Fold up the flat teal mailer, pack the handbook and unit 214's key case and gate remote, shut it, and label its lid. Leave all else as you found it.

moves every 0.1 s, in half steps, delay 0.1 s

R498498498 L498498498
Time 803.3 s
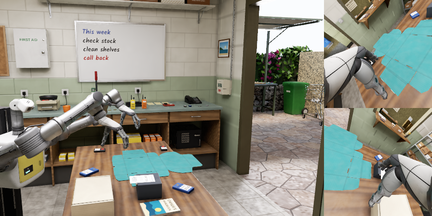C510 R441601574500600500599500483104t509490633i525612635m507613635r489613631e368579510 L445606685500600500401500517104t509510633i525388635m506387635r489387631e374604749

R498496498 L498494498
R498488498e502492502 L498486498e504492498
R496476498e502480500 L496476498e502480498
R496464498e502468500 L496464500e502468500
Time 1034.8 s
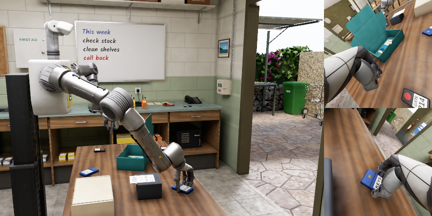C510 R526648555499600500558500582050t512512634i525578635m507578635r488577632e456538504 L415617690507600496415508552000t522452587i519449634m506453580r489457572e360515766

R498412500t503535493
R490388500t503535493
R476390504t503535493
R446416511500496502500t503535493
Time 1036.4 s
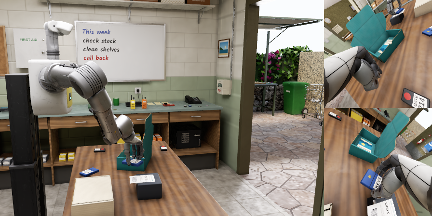C510 R461619568500600500538500592049t512512634i525578635m507578635r489577631e437513480 L415617690507600496415508552000t522452587i519449634m506453580r489457572e360515766

R409498549500488502500t503535493e524520518
R445500577500486502500t503535493
R483502598500486500500t503535493
R511502610500488500500t503535493
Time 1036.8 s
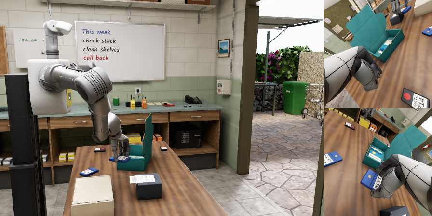C510 R446619580500600500530501595049t512512634i525578635m507578635r489577631e441518483 L415617690507600496415508552000t522452587i519449634m506453580r489457572e360515766

R521500610500488500500t503535493
R523500608500490500500t503535493
R523500608502490500500t503535493e571508609
R523500608502490500500t503535493
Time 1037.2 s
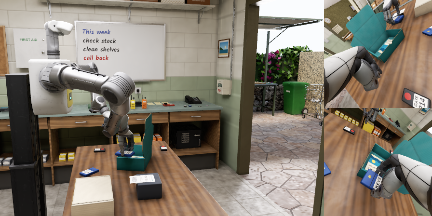C510 R450620603499600499522501597049t512512634i525578635m507578635r489577631e458523503 L415617690507600496415508552000t522452587i519449634m506453580r489457572e360514766

R523502606502488498500t503535493
R523512598500490498500t503535493
R519520584500492500500t503535493
R511514550t503535493
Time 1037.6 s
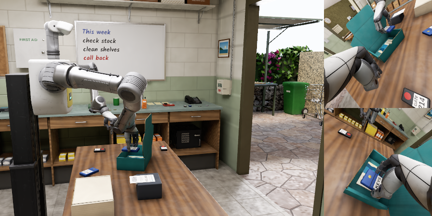C510 R455622625499600499515501599049t512512634i525578635m507578635r489577631e469524526 L415617690507600496415508552000t522452587i519449634m506453580r489457572e360514766

Rt503535493
R498498496502500498500t503535493
Rt503535493
R498506496t503535493
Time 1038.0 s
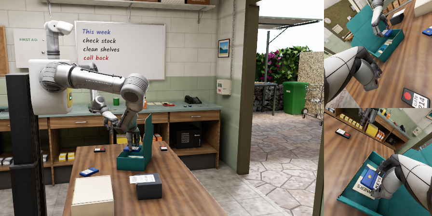C510 R456624630499600499513501599049t512512634i525578635m507578635r489577631e471526533 L415617690507600496415508552000t522452587i519449634m506453580r489457572e360514766

R500538498t503535493
R500570498t503535493
R498582498t503535493e486572506
R498572496t503535493e486562506
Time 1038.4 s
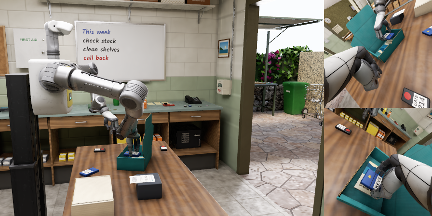C510 R456634630499600499513501599049t512512634i525578635m507578635r489577631e470533533 L415617690507600496415508552000t522452587i519449634m506453580r489457572e360515766

R498552496t503535493
R498532498t503535493
R498514500t503535493
R498504498t503535493
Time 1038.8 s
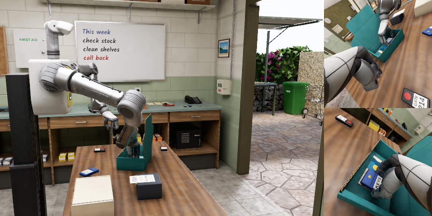C510 R456644630499600499513501599049t512512634i525578635m507578635r489577631e468544534 L415617690507600496415508552000t522452587i519449634m506453580r489457572e360514766

Rt503535493
Rt503535493
Rt503535493
Rt503535493
Rt503535493
R500496498t503535493
Rt503535493
Rt502535493
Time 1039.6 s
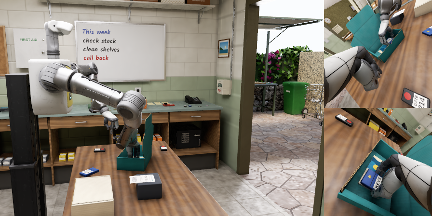C510 R456644629500600499513501599049t512512634i525578635m507578635r489577631e467544533 L415617690507600496415508552000t522452587i519449634m506453580r489457572e360514766

Rt502535493
Rt502535493r501494498
Rt501518498i499491498m500495499r500497499
Rt500501500i500499500m500499500r499500500
Rt500499500i500501500m500501500r499501500
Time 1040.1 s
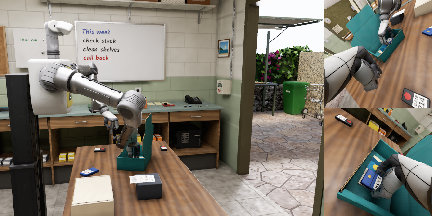C510 R456644629500600499513501599050t512512634i525578635m507578635r489577631e467544533 L415617690507600496415508552000t522452587i519449634m506453580r489457572e360514766

Rr500501500
Rt500501500i500501500m500501500r500501500
Rt500500499i500501500m500501500r500502500
Rt499497500i500505500m500506500r500505500
Rt499495500i500511500m500511500r500512500
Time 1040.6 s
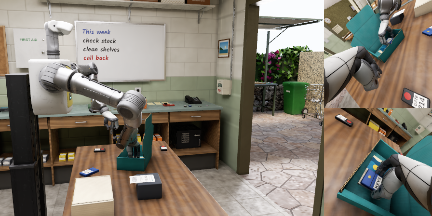C510 R456644629500600499513501599054t512509634i526580635m507580635r488579631e467544533 L415617690507600496415508552000t522452587i519449634m506453580r489457572e360514766

Ri499511500m500511500r500512500
Rt500501500
hold
Rt501504500
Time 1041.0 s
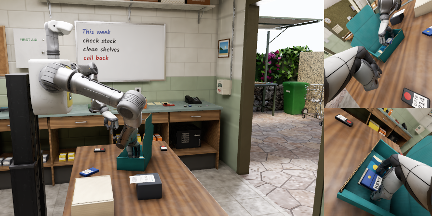C510 R456644629500600499513501599070t511505634i525591635m507591635r488592631e467544533 L415617690507600496415508552000t522452587i519449634m506453580r489457572e360514766

R498474498
R496430498
R494398492
R492390482502502500500e514404480
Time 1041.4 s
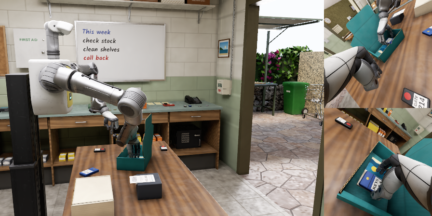C510 R456638629500600499513501599067t512509634i525592635m507592635r488592631e469539533 L415617690507600496415508552000t522452587i519449634m506453580r489457572e360514766

R492408458504510500500
R493432426506522498500
R495454400510532498500
R497466388512534498500
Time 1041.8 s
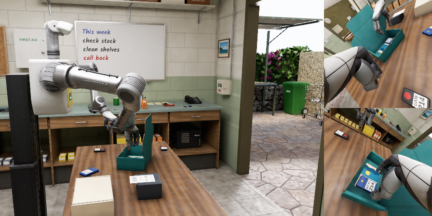C510 R455618622501600502521498598067t512509634i525592635m507592635r488592631e468525521 L415618690507600495415509552000t522452587i519449634m506453580r489457572e360515766

R497478408508528498500
R497492452e468500454
R498500488500504500500e494496490
Re502496500
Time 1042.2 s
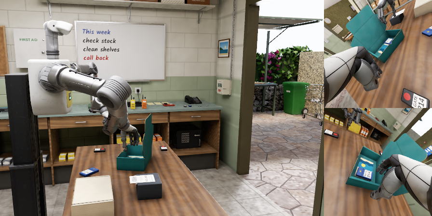C510 R455613605503600508539491592067t512509634i525592635m507592635r488592631e456527500 L415617689507600496415508552000t522452587i519449634m506453580r489457572e360514766

hold
B499500495
B497501481
B494503463
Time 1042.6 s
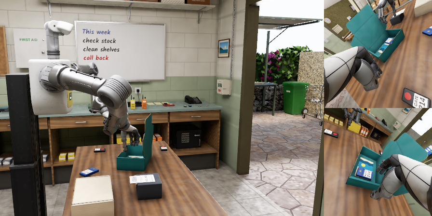C510 R455614605503600507539492592067t512509634i525592635m507592635r488592631e455526499 L415618690507600495415508552000t522452587i519449634m506453580r489457572e361514766

B491506448
B489507440
B490506440
B491505448
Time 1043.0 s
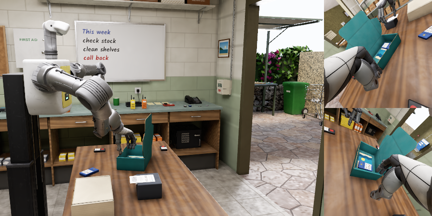C510 R450614590504600507551492585067t512509634i525592635m507592635r488592631e436526486 L422617680507600495423508563000t522452587i519449634m506453580r489457572e378514763

B493504462
B497502480
hold
hold
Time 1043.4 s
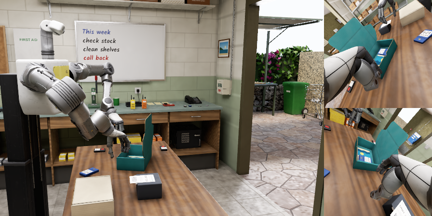C510 R444614579505600507561492579067t512509634i525592635m507592635r488592631e418526477 L426617671506600494431508572000t522452587i519449634m506453580r489457572e393514759

hold
hold
R496498498
hold
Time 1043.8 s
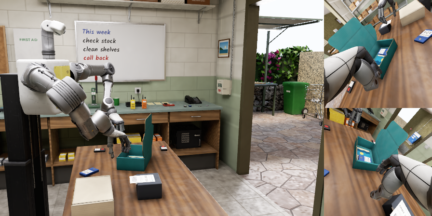C510 R444614579505600507561492579067t512509634i525592635m507592635r488592631e418526477 L427617672506600494431508572000t522452587i519449634m506453580r489457572e393514759

hold
hold
L472506514502512500500
L444512531504526502500
